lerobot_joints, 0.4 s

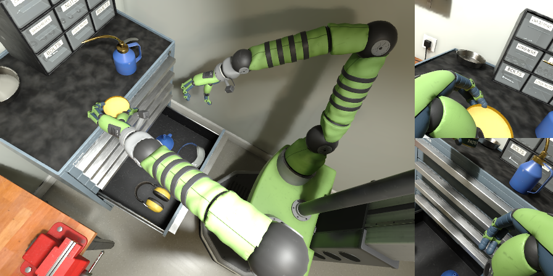R joints -15 11 -2 119 -27 20 14, 567 -135 569, -2 9 -100, 95 31 0, 72, tips 15 -3 144, 23 84 144, 6 84 144. L joints -21 21 -14 105 -16 -6 62, 747 109 668, 42 -69 -60, -88 -47 -7, 88, tips 14 10 145, 22 -92 144, 6 -94 144. Torso joints 325. Camera 412 391 1384, 5 -43 -90, -87 -46 17
{"right_j1.pos": -15.1, "right_j2.pos": 10.8, "right_j3.pos": -1.7, "right_j4.pos": 118.6, "right_j5.pos": -26.6, "right_j6.pos": 20.0, "right_j7.pos": 13.7, "right_grip.pos": 61, "right_thumb_x.pos": 15.4, "right_thumb_y.pos": -2.7, "right_thumb_z.pos": 144.4, "right_index_x.pos": 22.9, "right_index_y.pos": 84.5, "right_index_z.pos": 143.5, "right_middle_x.pos": 6.2, "right_middle_y.pos": 84.4, "right_middle_z.pos": 143.6, "left_j1.pos": -20.9, "left_j2.pos": 20.7, "left_j3.pos": -14.3, "left_j4.pos": 105.1, "left_j5.pos": -16.5, "left_j6.pos": -5.6, "left_j7.pos": 61.7, "left_grip.pos": 74, "left_thumb_x.pos": 14.3, "left_thumb_y.pos": 9.8, "left_thumb_z.pos": 144.7, "left_index_x.pos": 22.1, "left_index_y.pos": -92.4, "left_index_z.pos": 144.3, "left_middle_x.pos": 6.1, "left_middle_y.pos": -93.6, "left_middle_z.pos": 144.0, "t1.pos": 325.2}

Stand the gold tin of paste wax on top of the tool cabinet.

{"right_j1.pos": -15.1, "right_j2.pos": 10.7, "right_j3.pos": -1.7, "right_j4.pos": 118.7, "right_j5.pos": -26.6, "right_j6.pos": 20.0, "right_j7.pos": 13.7, "right_grip.pos": 61, "right_thumb_x.pos": 15.4, "right_thumb_y.pos": -4.0, "right_thumb_z.pos": 143.9, "right_index_x.pos": 22.8, "right_index_y.pos": 84.4, "right_index_z.pos": 143.5, "right_middle_x.pos": 6.2, "right_middle_y.pos": 84.5, "right_middle_z.pos": 143.5, "left_j1.pos": -14.7, "left_j2.pos": 33.5, "left_j3.pos": -10.1, "left_j4.pos": 86.6, "left_j5.pos": -15.6, "left_j6.pos": -1.0, "left_j7.pos": 61.9, "left_grip.pos": 61, "left_thumb_x.pos": 15.4, "left_thumb_y.pos": -12.3, "left_thumb_z.pos": 148.9, "left_index_x.pos": 21.5, "left_index_y.pos": -70.3, "left_index_z.pos": 142.0, "left_middle_x.pos": 6.3, "left_middle_y.pos": -83.3, "left_middle_z.pos": 142.8, "t1.pos": 325.2}
